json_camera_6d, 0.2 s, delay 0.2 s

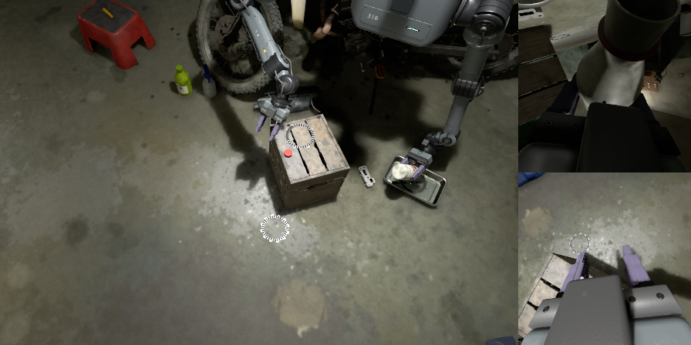R 24 -154 1397, -38 81 44, -80 -53 28, 56. L 666 3 1617, -68 71 -16, 60 41 -69, 69. Base. Camera 1613, 0 -45 -90
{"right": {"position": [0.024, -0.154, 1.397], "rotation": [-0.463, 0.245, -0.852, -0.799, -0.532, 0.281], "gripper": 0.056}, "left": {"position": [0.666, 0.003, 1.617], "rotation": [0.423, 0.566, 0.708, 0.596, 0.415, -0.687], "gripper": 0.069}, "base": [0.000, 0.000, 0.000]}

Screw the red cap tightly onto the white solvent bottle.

{"right": {"position": [0.051, -0.145, 1.403], "rotation": [-0.553, 0.390, -0.736, -0.781, -0.551, 0.295], "gripper": 0.056}, "left": {"position": [0.666, 0.003, 1.617], "rotation": [0.427, 0.565, 0.706, 0.594, 0.413, -0.690], "gripper": 0.061}, "base": [0.000, 0.000, 0.000]}
